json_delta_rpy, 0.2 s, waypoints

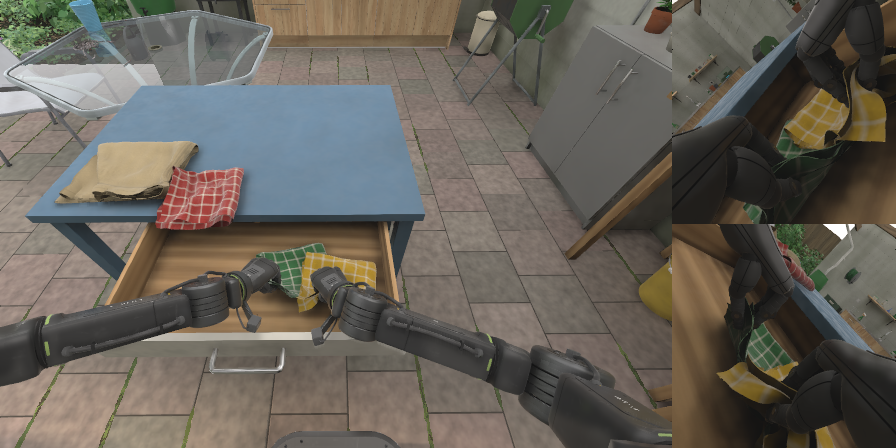R 438 35 728, 21 12 -97, 84 49 24, 0, tips 12 29 105, 17 42 105, 2 41 106, -11 38 102, -23 40 92. L 460 140 728, 21 -12 -97, -84 48 -24, 0, tips 13 -31 105, 15 -44 106, 3 -42 106, -11 -39 103, -23 -74 92. Base. Head 0 50. Camera 130 1 1338, 64 0 -77, 0 -100 0

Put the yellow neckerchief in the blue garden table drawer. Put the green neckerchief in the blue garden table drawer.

{"right": {"position": {"x": -0.5, "y": 0.4, "z": -7.7}, "rotation": {"roll": -0.5, "pitch": 1.1, "yaw": -0.5}, "thumb": {"thumb_x": 3.4, "thumb_y": 25.4, "thumb_z": -10.7}, "index": {"index_x": -1.3, "index_y": -14.5, "index_z": -6.8}, "middle": {"middle_x": 1.6, "middle_y": -8.1, "middle_z": -4.2}, "ring": {"ring_x": 0.0, "ring_y": -0.2, "ring_z": -0.1}, "little": {"little_x": 0.1, "little_y": 0.0, "little_z": 0.0}}, "left": {"position": {"x": -0.5, "y": -0.4, "z": -7.7}, "rotation": {"roll": 0.5, "pitch": 1.1, "yaw": 0.5}, "thumb": {"thumb_x": 2.6, "thumb_y": -22.6, "thumb_z": -9.9}, "index": {"index_x": 1.1, "index_y": 14.6, "index_z": -6.0}, "middle": {"middle_x": 0.7, "middle_y": 7.9, "middle_z": -4.1}, "ring": {"ring_x": 0.1, "ring_y": 0.5, "ring_z": -0.2}, "little": {"little_x": 0.1, "little_y": -0.9, "little_z": -0.5}}, "base": {"forward": 0.1, "left": -0.1, "turn_left": 0.0}, "head": {"pan": -0.2, "tilt": 0.0}}
